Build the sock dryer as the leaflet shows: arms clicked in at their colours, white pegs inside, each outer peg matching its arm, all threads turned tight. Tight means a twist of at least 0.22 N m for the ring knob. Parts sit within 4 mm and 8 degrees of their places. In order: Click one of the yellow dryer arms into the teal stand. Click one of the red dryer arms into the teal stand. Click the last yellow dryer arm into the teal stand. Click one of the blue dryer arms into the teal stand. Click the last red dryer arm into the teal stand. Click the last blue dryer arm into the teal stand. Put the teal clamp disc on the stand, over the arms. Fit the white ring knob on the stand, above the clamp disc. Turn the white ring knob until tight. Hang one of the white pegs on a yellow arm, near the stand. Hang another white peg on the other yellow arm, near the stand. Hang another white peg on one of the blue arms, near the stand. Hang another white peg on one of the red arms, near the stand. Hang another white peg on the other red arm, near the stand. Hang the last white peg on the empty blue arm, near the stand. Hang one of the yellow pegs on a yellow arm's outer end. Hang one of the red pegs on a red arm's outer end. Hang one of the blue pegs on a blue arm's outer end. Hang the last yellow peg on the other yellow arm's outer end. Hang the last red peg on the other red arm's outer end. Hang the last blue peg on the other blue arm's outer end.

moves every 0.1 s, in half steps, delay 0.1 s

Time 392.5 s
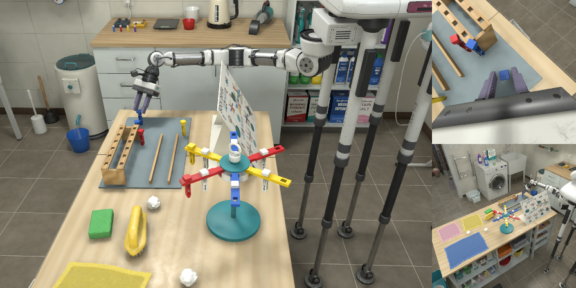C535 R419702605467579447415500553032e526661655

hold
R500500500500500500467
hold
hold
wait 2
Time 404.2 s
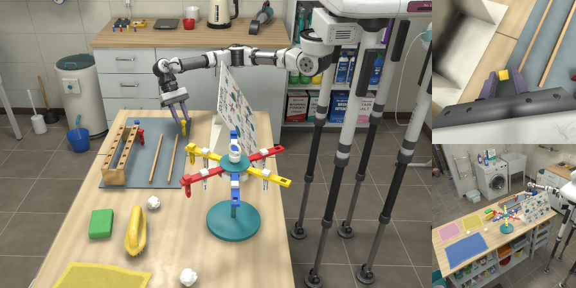C535 R468701583535579449417500444033e527660656

hold
hold
hold
hold
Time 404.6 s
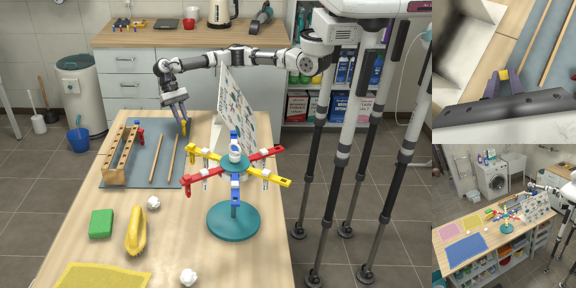C535 R468701583535579449417501444019e527660656

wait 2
R500492500
R500480500
R500456500
R502430500
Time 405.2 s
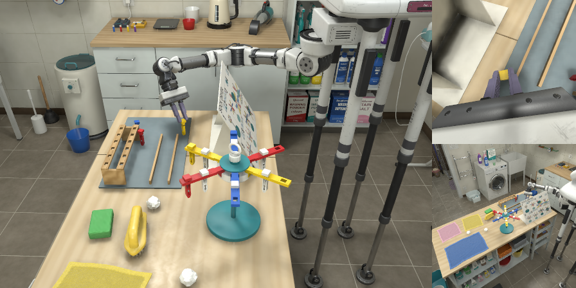C535 R468699583535579449417501444019e527659656

R505410493
R510398479498504500500
R518398462500510500500
R528406447500516500500e503450508
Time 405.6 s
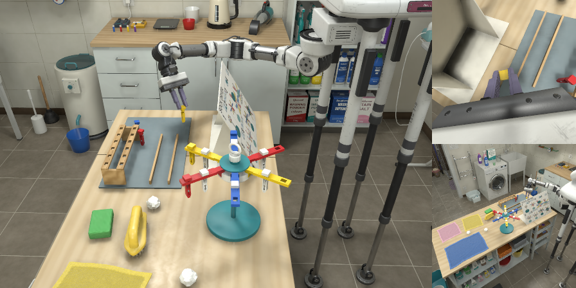C535 R469681581534579449416500445019e526651657

R534414438498520500500
R535418434498520500500
R537418432498520500500
R537420430500520500500
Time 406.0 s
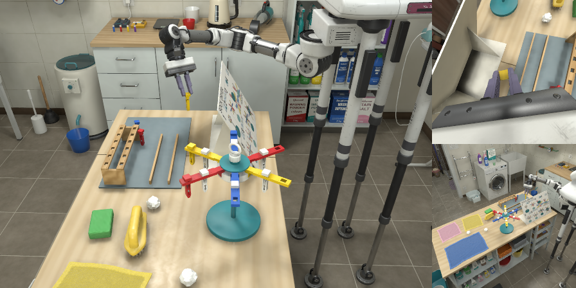C535 R476662568526579445410500457018e526640657

R538424427500520500500
R540430421498520500500
R543438417498520500500
R547444414498518500500
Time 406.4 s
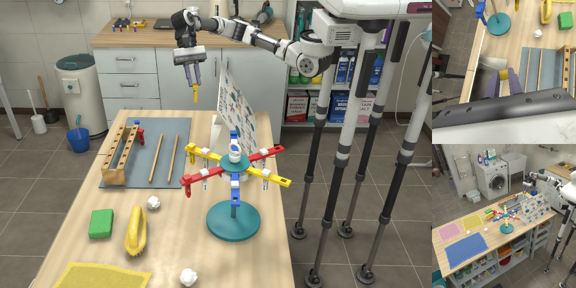C535 R483647554519579442405500469018e525629654

R549452412498518500500
R548460408498520500500
R550466406500522500500
R550472406500524500500e491444451
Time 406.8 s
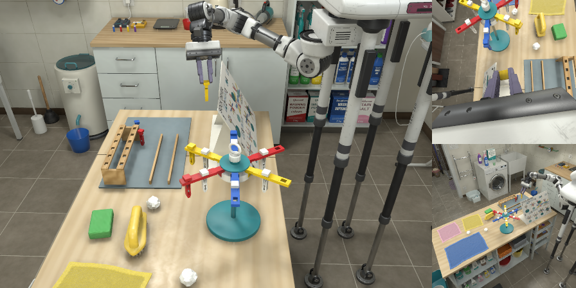C535 R495634533509579439401500485019e524618647

R552478404498524500500e477472440
R552482404498524500500e472484431
R550488404498524500500e469494419
R552490402498524500500e468500407
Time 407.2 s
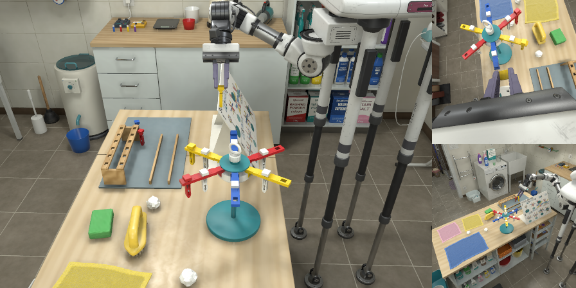C535 R506629512498579439400500503019e520609634

R554494402498522500500e467510395
R552496404500522500500e474508386
R552498404500522500500e483506383
R554500404498520500500e495502382
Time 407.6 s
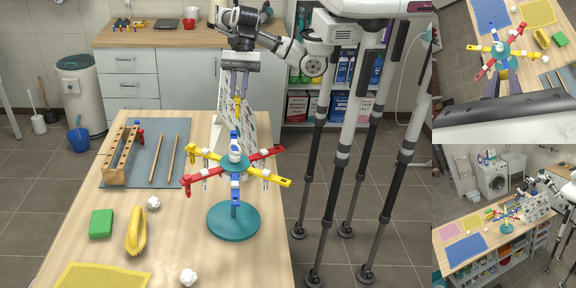C535 R518628491488579440402500520019e513610611

R554500404498520500500e503504379
R552498404500522500500e515498378
R552500404500522500500e525502375
R554500404498520500500e536496382
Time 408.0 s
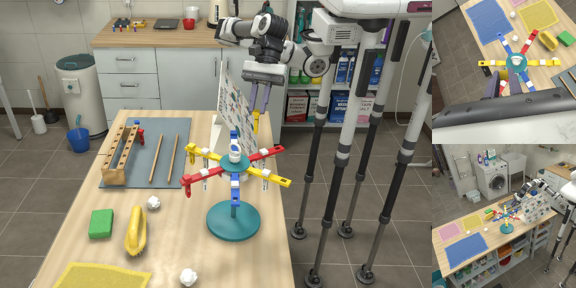C535 R529628470479579443406500535019e514610585

R554504406498520500500e542502385
R551514410500522502500e548512388
R540536427500518502500e541518413
R523562455
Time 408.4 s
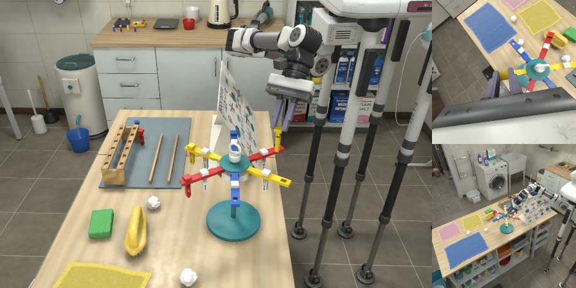C535 R541629449470579447413500549019e523611559

R510566481
R502550496
R500528500
R500512500
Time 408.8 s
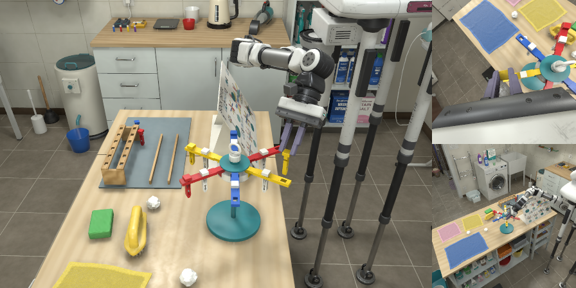C535 R545641443467579448415500553019e525616553

hold
hold
R498508500
R498516500498500498500
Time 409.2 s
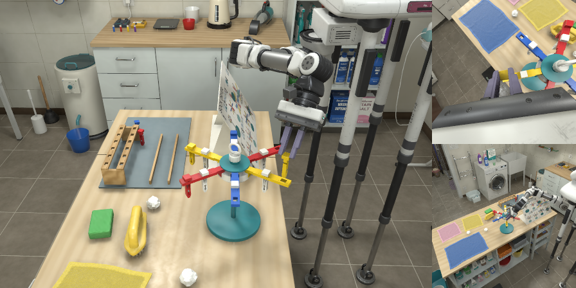C535 R545643443467579448415500552019e524617553

R498522500
R500524500
R500532500
R500542500
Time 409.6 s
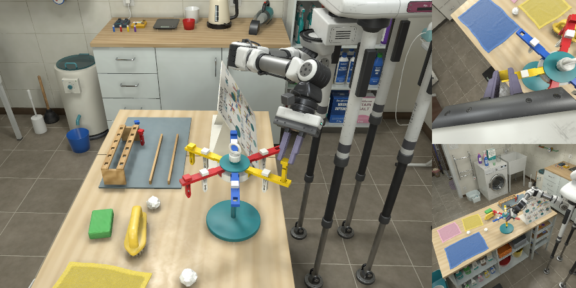C535 R544648443468578447415501552019e523619553

R498560500502500500500
R496580498
R490588497
R485576496
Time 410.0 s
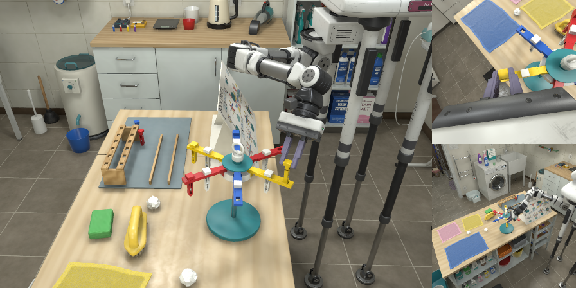C535 R546652444467575443414502552019e522622554

R488564497
hold
R491506493502500500500
hold
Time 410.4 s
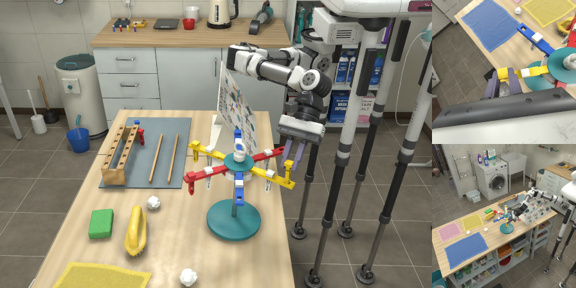C535 R547653444468575442414502551019e521623555

hold
hold
R506514495
R504512496
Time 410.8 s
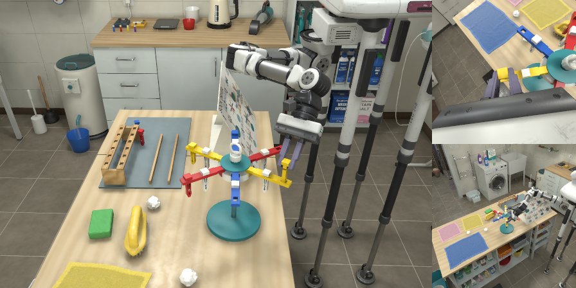C535 R545652443466575443415501552019e521622555

R504510498
R504508498
R504506498
R502504498
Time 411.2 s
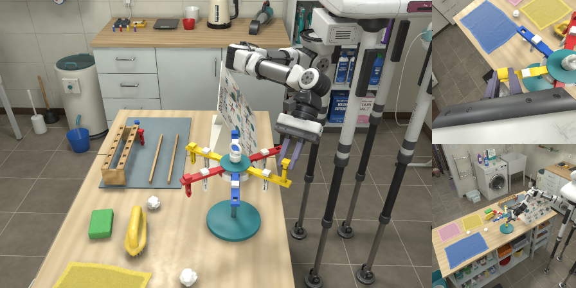C535 R545652444466575443415501552019e521622555

R504504498500498496500
R502502498
hold
R502502498500498498510
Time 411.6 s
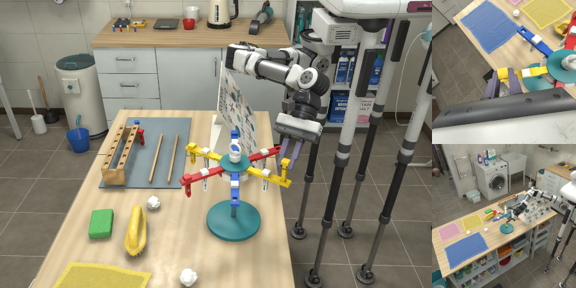C535 R545652443467575443415502552019e521622555

R502502498500498498507
hold
hold
R500498500
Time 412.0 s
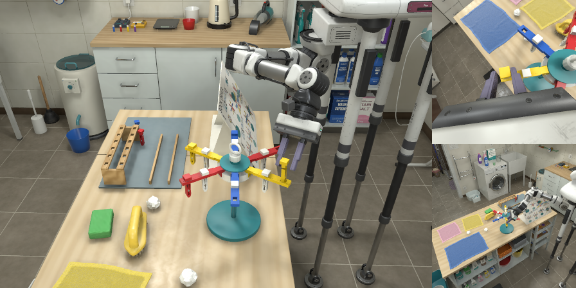C535 R545652443468575443414502551027e521622555

R500490502504500500500
R500484502506502497500
R502482500508502497500
R502484500508500497474
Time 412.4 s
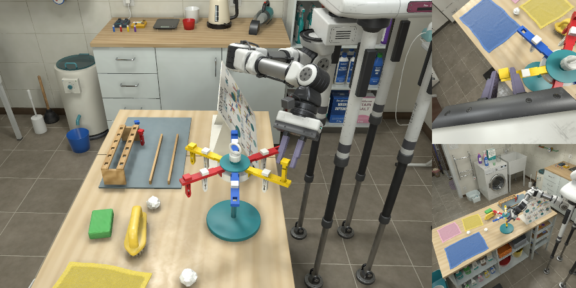C535 R545650444468577445415502552026e522621555

R500488500
R498496500
hold
R500500500
R500490500
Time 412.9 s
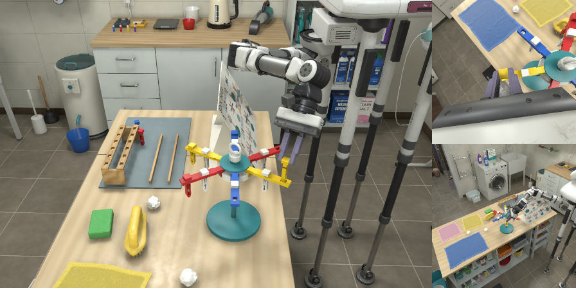C535 R545648443469579447414501552019e523620554

R500480500
R500478498500492500500
R500480496500480500500
R500490496500458500500
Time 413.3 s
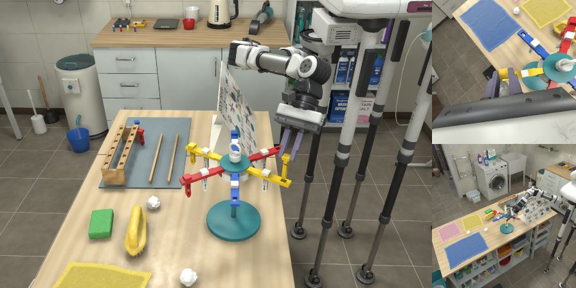C535 R545645443470579447413501550019e523618554

R502498496500438500500
R502502496500430500500
R504500496500426500500
R504500496500426500500
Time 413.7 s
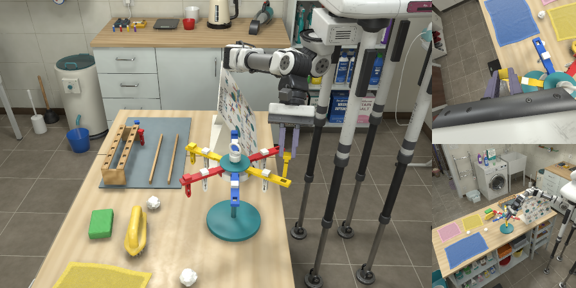C535 R545643442494579439401501512019e519624559

R504502498500426500500
R504504502500426500500e507540475
R502502504500426500500
R500502504500426500500
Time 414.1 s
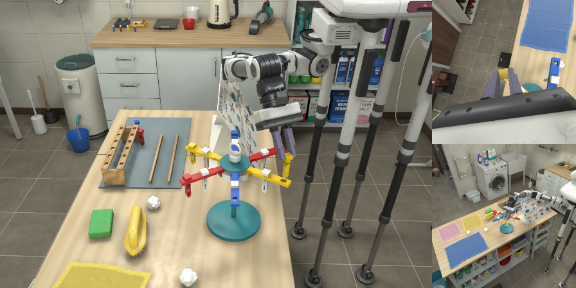C535 R546643442527579445409501458019e518633557

R500502504500430500500
R500502504500444500500
R500500504500462502500
R500500502500482502500
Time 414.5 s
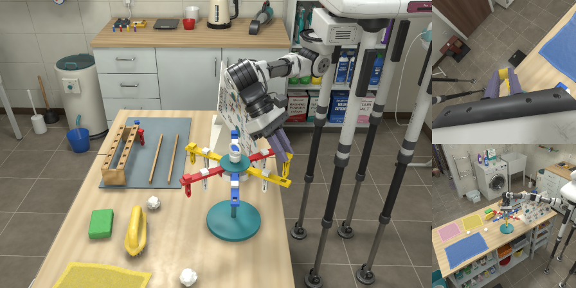C535 R546644443551579464441501419019e525634546

hold
R500500500
hold
hold
R496506498
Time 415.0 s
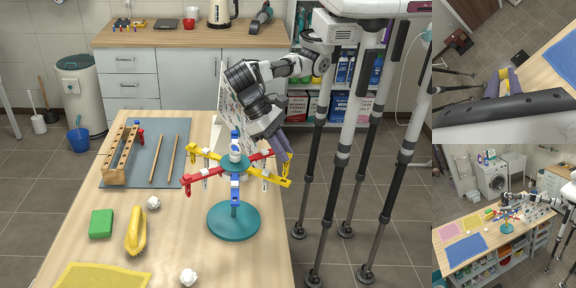C535 R546644443553579469447501415019e527633544

R494514499
R496518498
R498518500
hold
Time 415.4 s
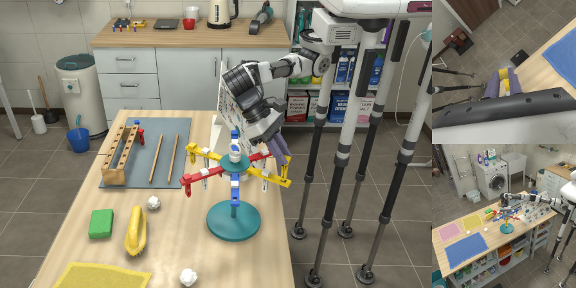C535 R545646443553579468447501415019e526634544

R500504500
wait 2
R500512500
R500522500
R500538498
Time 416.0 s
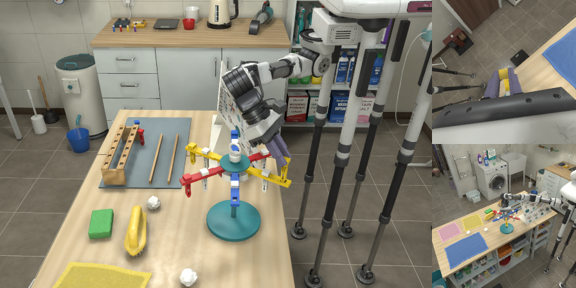C535 R545647443553579468447501415019e526635545

R500558498
R498574496
R491584495
R491574491
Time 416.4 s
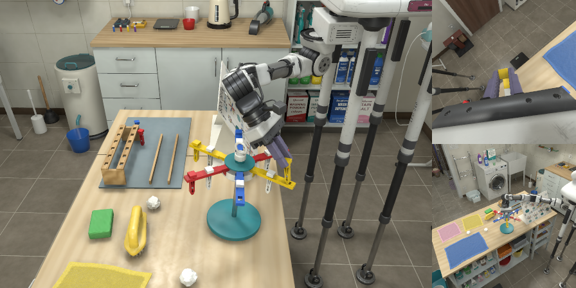C535 R546650444555577467448500415020e524639546

R496546496
R504524500
hold
hold
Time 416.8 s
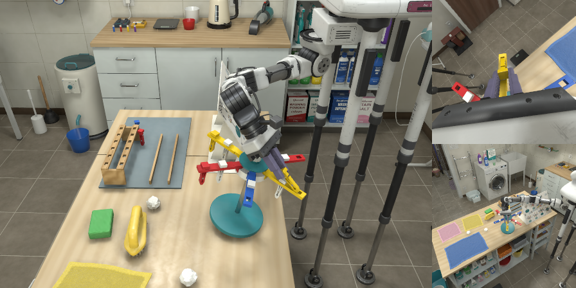C535 R545658444553578467447500415019e523642547

hold
hold
R504514498
R502508498
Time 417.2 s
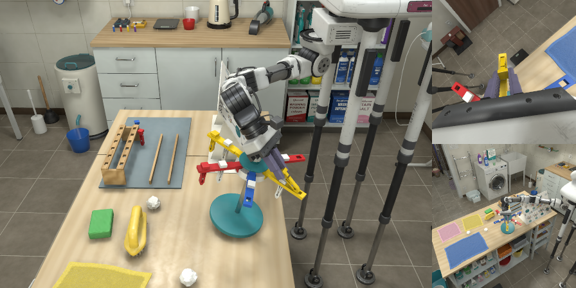C535 R545658443553578468447501415019e524642547

R500502500
R496496502
R492496503
R490498501
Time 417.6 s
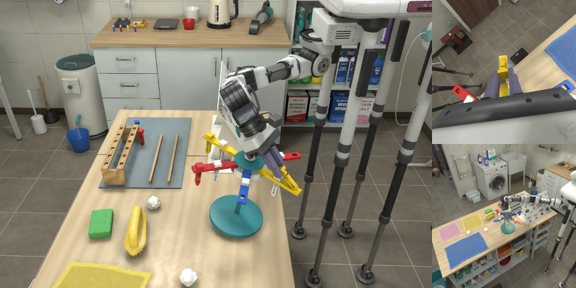C535 R543657444552579468447501415019e523641547

R490500499
R488500499
R486500501
R486500501
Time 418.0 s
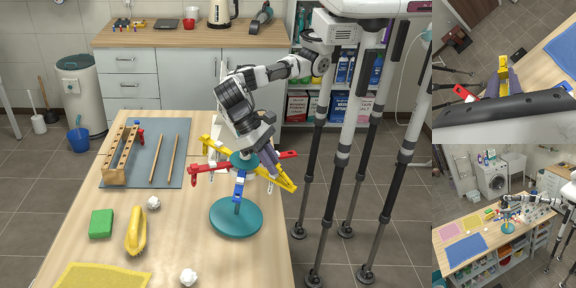C535 R540655445553579468447501415019e523640547

R488500501
R488502501
R490502503
R490502503
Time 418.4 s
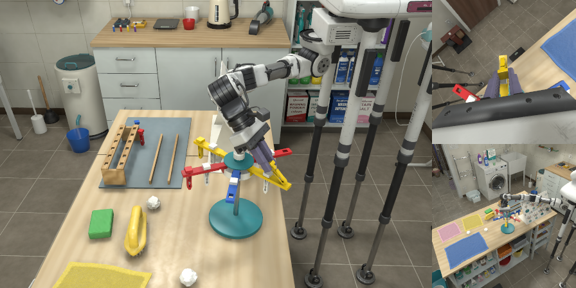C535 R536654446553579468447501415019e523639548

R492504503
R490500501
R488494503
R486490503
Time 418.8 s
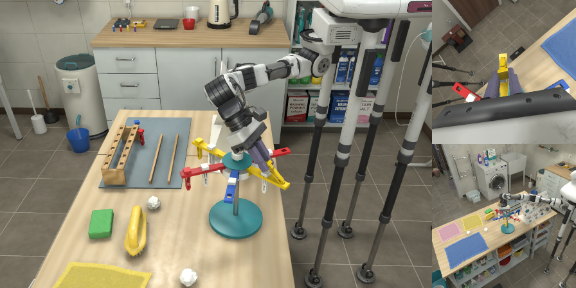C535 R534654447553579469448501415019e523638548

R492480501
R498468500
R500466500
R500472500
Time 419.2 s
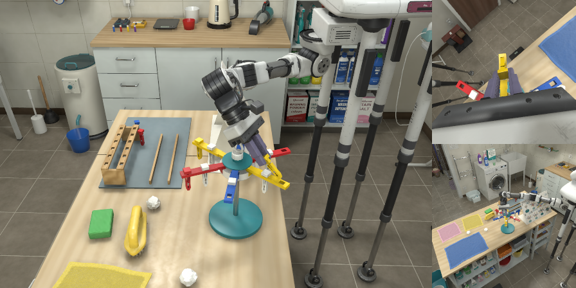C535 R533650447552579468447501415019e523635548

R500486500
hold
hold
B500500505
B500500518
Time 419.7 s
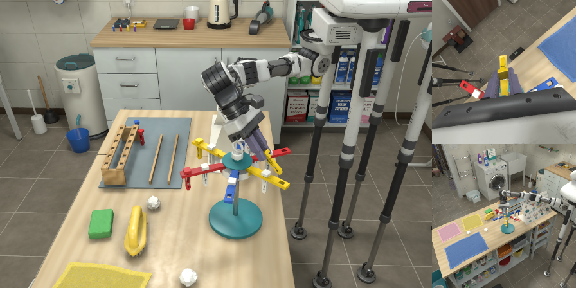C535 R533646447552579468447501415019e524633547

B500500536
R502500498 B500500549
B500500553
B500500548
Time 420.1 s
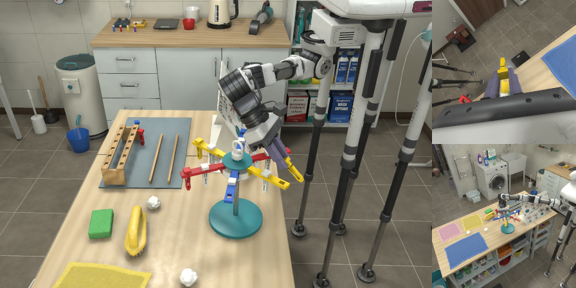C535 R548646436555579474456501410019e530633535

B500500536
B500500518
hold
hold
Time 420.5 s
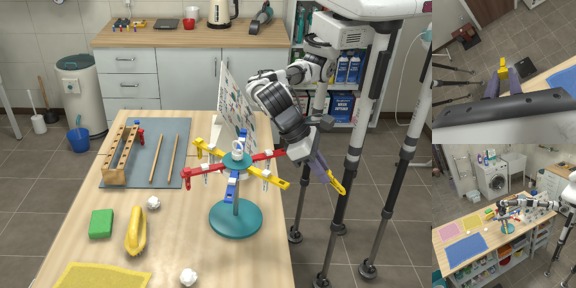C535 R567646425558579480466501406019e539633521

hold
hold
R490500505503504508500
R477498513508510519500
